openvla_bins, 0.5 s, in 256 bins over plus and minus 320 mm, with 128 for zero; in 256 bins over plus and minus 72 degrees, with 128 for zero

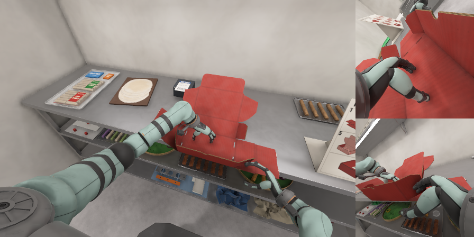R 266 212 560, -86 -2 52, 32 -81 49, 58, tips 14 4 104, 18 75 105, 3 75 106. L 120 103 701, 4 67 74, -99 -9 13, 68, tips 12 2 104, 17 -79 105, 3 -79 105. Base. Head 19 41. Camera 1441, -2 -71 -70

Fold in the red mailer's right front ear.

106 119 134 128 128 128 189 128 128 128 128 129 128 128 128 128 128 128 128 128 128 128 208 128 128 128 128 128 128 128 128 128 128 128 128 128 128
